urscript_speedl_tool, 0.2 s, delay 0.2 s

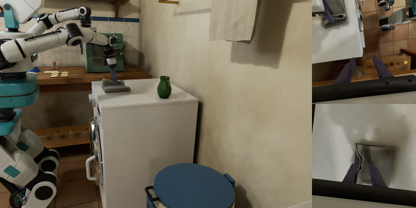R -255 323 1428, 11 97 21, 36 16 -92, 36. L -459 159 1574, 0 100 0, -94 0 -33, 60. Camera 1220, 1 31 95, 100 -3 0

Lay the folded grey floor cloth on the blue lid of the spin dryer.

speedl(in_tool([0.019, 0.006, -0.085, -0.07, 0.25, -0.03]), a=5) # right
rq_move(163) # right
speedl(in_tool([0.000, 0.000, 0.000, 0.00, 0.00, 0.00]), a=5) # left
rq_move(135) # left
